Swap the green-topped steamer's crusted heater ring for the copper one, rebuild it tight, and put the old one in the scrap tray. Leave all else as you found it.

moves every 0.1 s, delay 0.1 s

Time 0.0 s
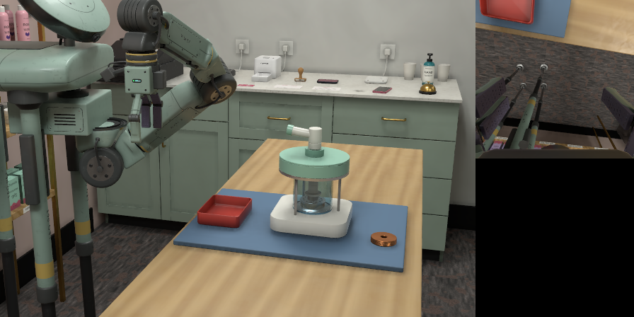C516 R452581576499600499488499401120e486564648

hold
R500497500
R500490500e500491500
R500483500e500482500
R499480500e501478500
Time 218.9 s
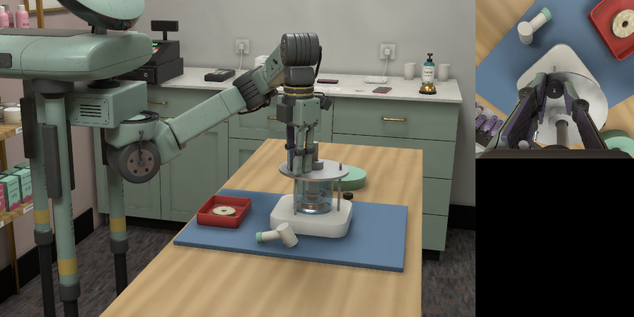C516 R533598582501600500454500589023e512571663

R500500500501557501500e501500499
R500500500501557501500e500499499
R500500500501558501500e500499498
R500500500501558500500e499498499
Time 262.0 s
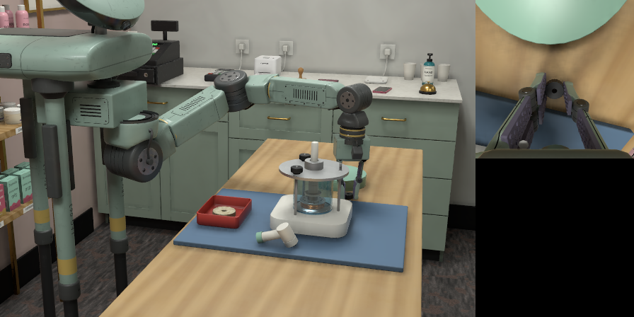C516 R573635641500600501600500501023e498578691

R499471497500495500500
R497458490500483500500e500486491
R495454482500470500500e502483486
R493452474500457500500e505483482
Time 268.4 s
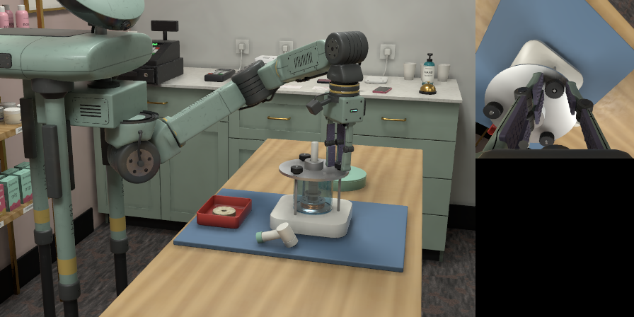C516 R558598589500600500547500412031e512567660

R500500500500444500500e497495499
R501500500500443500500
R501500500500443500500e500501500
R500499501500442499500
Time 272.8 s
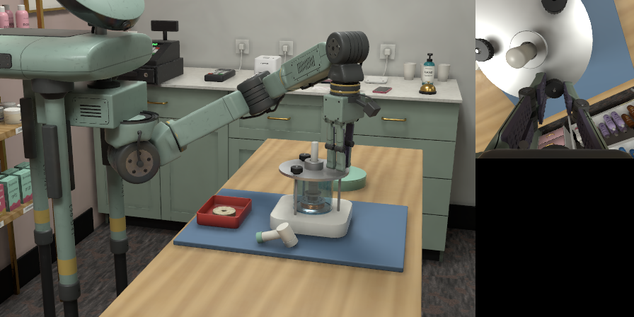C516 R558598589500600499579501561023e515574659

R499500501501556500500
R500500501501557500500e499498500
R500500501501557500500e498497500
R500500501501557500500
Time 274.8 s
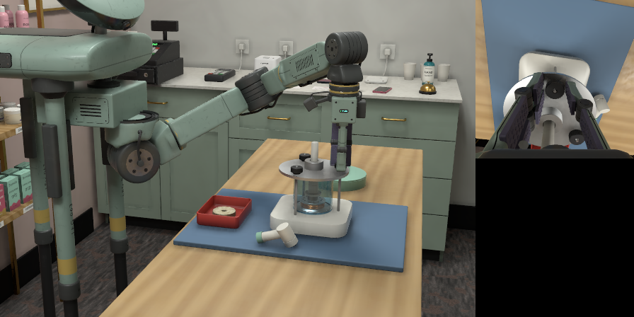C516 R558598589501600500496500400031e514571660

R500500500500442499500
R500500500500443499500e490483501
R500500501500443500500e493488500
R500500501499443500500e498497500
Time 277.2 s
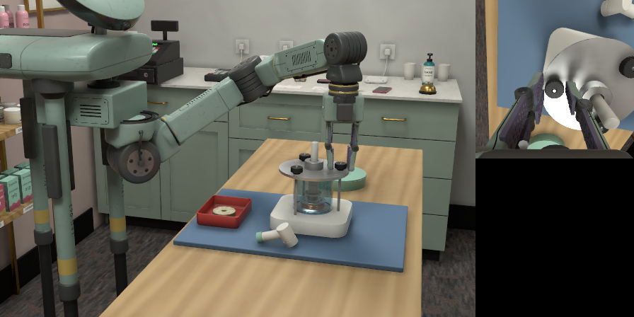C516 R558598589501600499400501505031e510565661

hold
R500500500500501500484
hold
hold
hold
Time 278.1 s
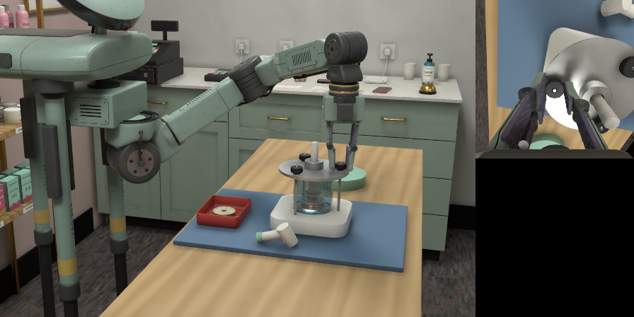C516 R558598589501600500400501506024e510565661

R500500500500512500500
R500500499500534500500
R500500499500551500500
R499500500500556501500
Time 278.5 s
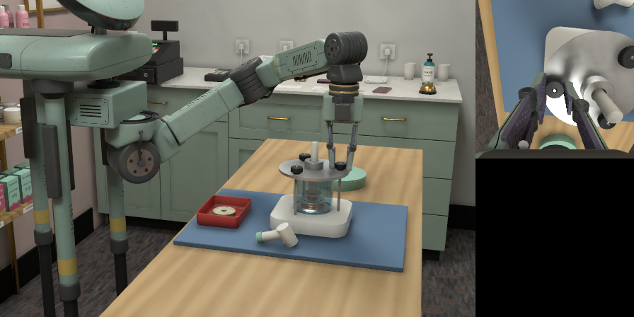C516 R558598589501600499404501528024e511566661

R499500500500558501500
R499500500500558501500
R499500500501558501500
R499500500501556501500e503504497
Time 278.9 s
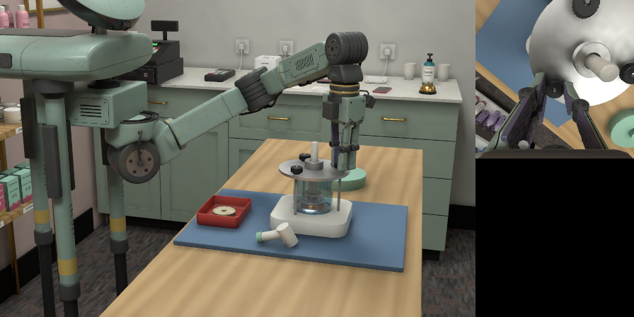C516 R558598589500600499457501590024e514572660

R499500500501556501500
R499500500501556500500e501501498
R499500501501557500500e499497499
R499500501501557500500
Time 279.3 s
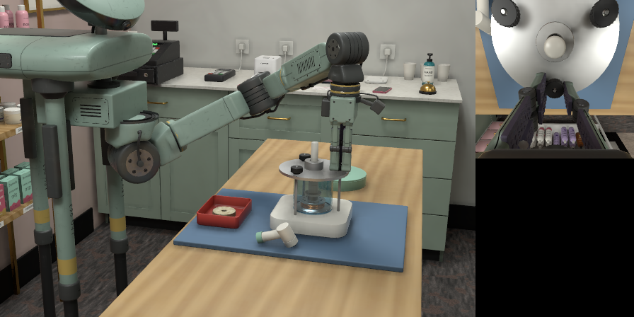C516 R558598589500600499537501593024e515574659

R499500501501556500500e500498499
R499500501501557500500e499497499
R500500501501557500500
R500500501501556500500e499497500
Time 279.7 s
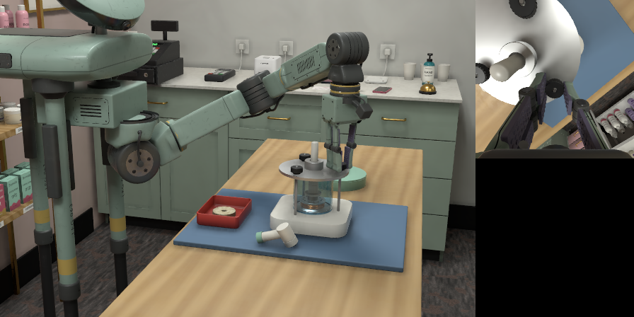C516 R558598588500600499594500534023e515573659

R500500501501558500500
R500500501501556500500e500499500
R500500501501556500500e498497500
R501500501501558500500
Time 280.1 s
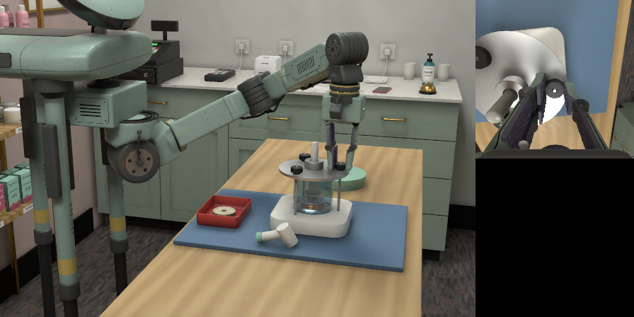C516 R558598588500600500589500454024e515574659

R501500501501557500500e499499500
R501500501501557500500e499497500
R501500501501556500500
R501500500501558500500e499498500
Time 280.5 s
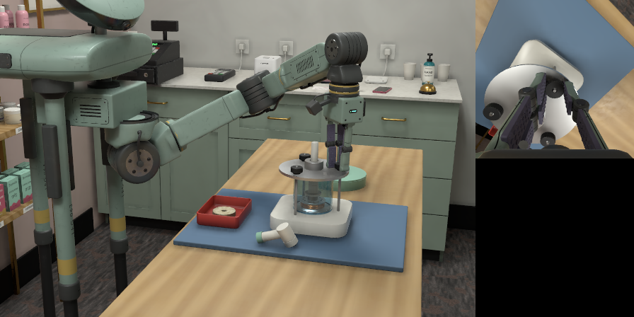C516 R558598589500600500525500403024e515573659

R501500500501546500510
R501500500500523499507
hold
hold
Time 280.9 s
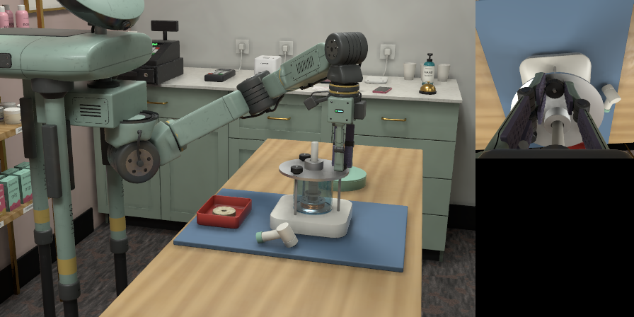C516 R558598589501600500464500407028e515574660

R500500500501488500500
R500501500501466500500
R500500500500450500500e493486501
R500500500500444500500
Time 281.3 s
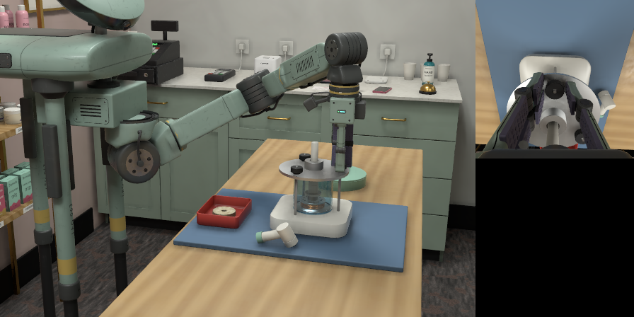C516 R558599589501600500485501401031e514572659

R500499500499444500500
R500500500499444499500
R500500501500444499500
R500500500500444500500e496493499
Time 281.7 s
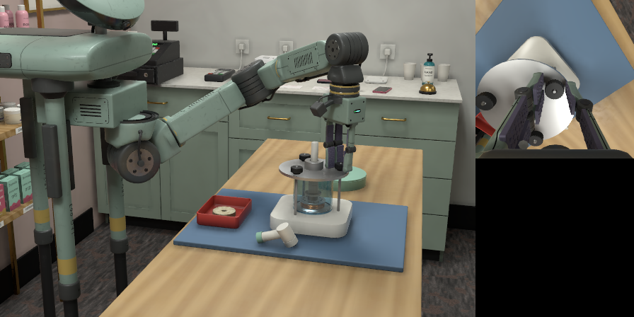C516 R558598589500600500563500422031e511566660

R500500500499444500500e498497500
R501501500500444500500e501502500
R500500500500445500500e500500500
R500500500500445500500e501502500
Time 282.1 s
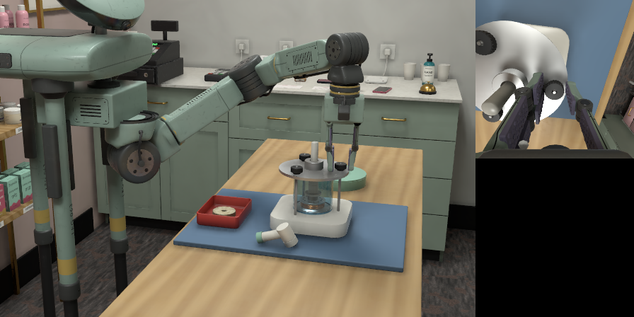C516 R558599589500600501600500494031e510564660

R500500501500444499500e500500501
R500500500500443499500e499499501
R500500500500445500500e499500501
R500500500499443500500e500501501
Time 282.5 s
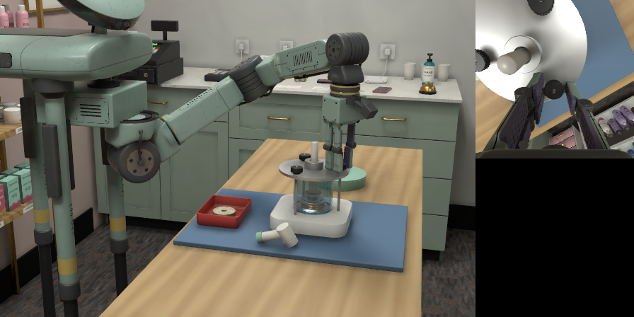C516 R558598589500600500573500568031e510564660

R500500500499444500500e500501501
R499500500500443500500e500501501
R499500500500445500500e501501500
R500500500500445500500e498497500
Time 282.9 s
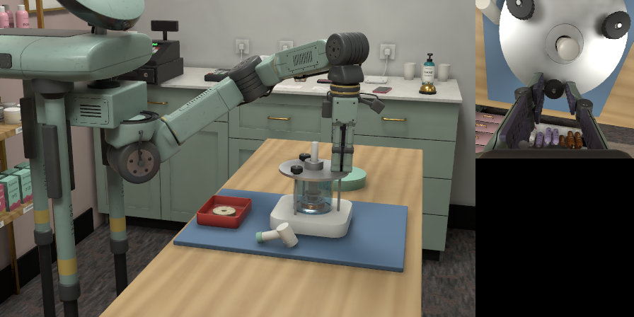C516 R558598589500600499499501600031e510564660

R500500500500443500500e500500500
R500499500500444499500e500499500
R500500500500443499500e501502501
R500500500500444500500
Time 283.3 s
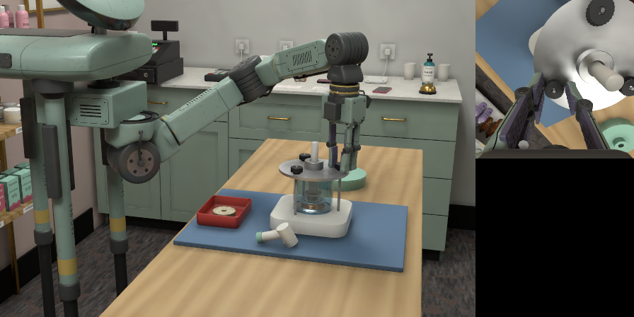C516 R558598589500600499426501567031e509564661

R500500500500456500500
R500499500500478500500
hold
hold
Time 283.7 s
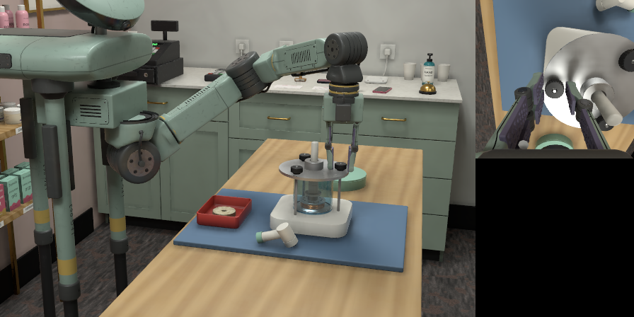C516 R558598589501600500401501514031e508562660

R500501500500500500484
hold
R500500500
hold
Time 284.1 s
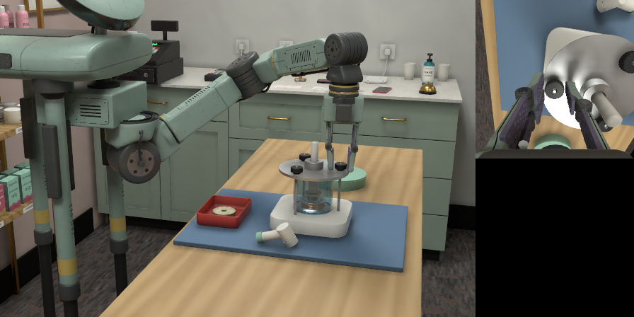C516 R558598589501600500401501513027e508562660

hold
hold
hold
hold
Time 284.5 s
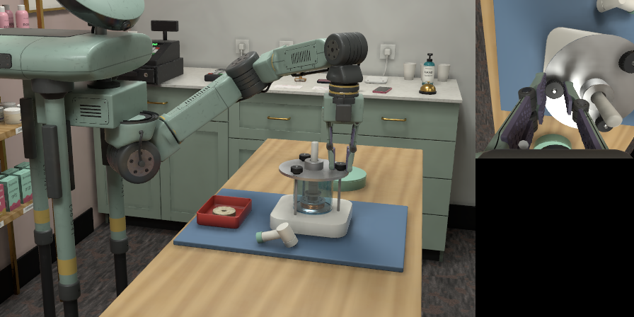C516 R558598589500600500401501513024e508562660

R500500500500504500500
R500500500500523500500
R500500500500543500500e509515501
R500500500500554500500
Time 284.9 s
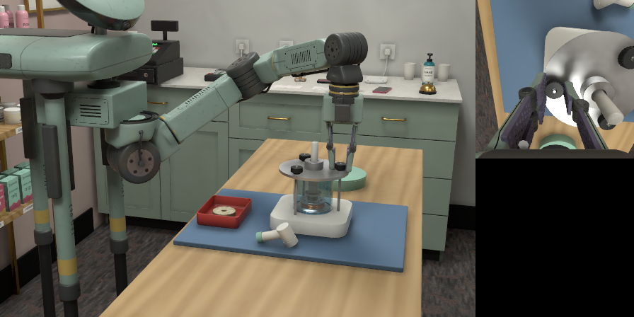C516 R558599589500600500403501526023e509563660

R500500500500556500500
R500500500500556501500
R500500500500556501500
R500500500501557501500
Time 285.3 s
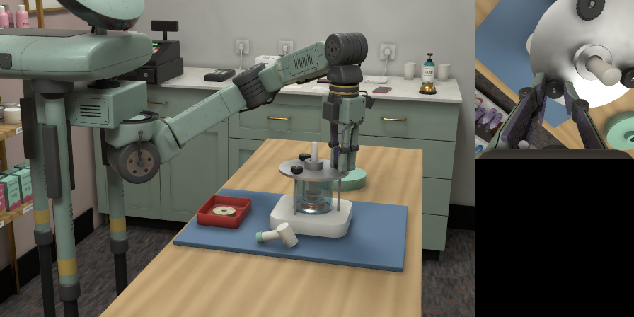C516 R558599589500600499452501588023e513570660

R500500500501556500500
R500500500501557500500e502502498
R500500500501556500500
R500500501501556500500e499498500
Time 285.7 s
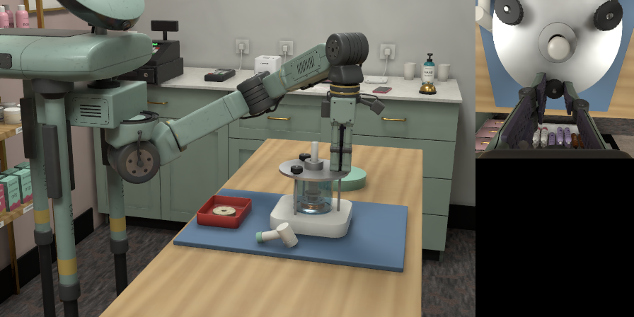C516 R558599589500600499532501595023e515573660

R500500501501556500500e499497499
R500500501501557500500
R500500501501555500500e499497499
R500500501501555500500
